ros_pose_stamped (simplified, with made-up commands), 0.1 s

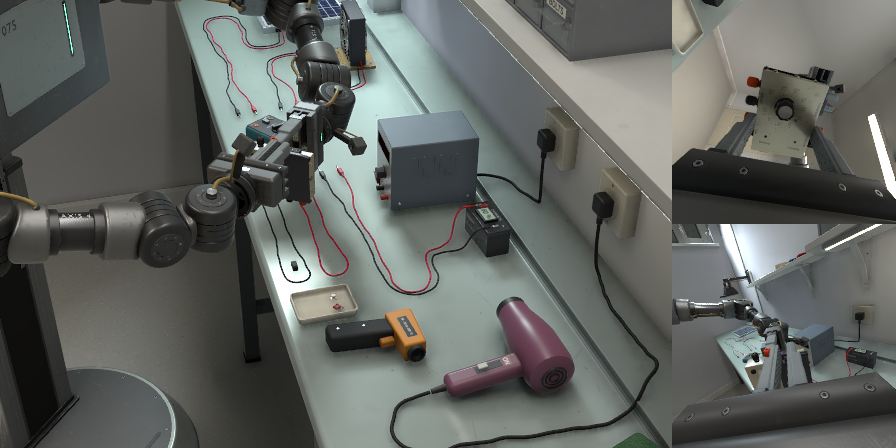R 590 -33 274, 0 100 0, 100 0 0, 10. L 555 39 202, 1 -100 0, 0 0 100, 75. Camera 1246 -1245 1051, -35 76 -55, 91 41 -2
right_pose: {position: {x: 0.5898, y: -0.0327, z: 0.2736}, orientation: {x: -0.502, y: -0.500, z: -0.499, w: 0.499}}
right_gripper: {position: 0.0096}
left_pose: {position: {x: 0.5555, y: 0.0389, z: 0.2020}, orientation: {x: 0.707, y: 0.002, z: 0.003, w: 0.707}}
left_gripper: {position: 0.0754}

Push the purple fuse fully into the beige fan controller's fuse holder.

right_pose: {position: {x: 0.5894, y: -0.0292, z: 0.2744}, orientation: {x: -0.501, y: -0.500, z: -0.499, w: 0.499}}
right_gripper: {position: 0.0005}
left_pose: {position: {x: 0.5550, y: 0.0387, z: 0.2026}, orientation: {x: 0.706, y: 0.002, z: 0.004, w: 0.708}}
left_gripper: {position: 0.0656}
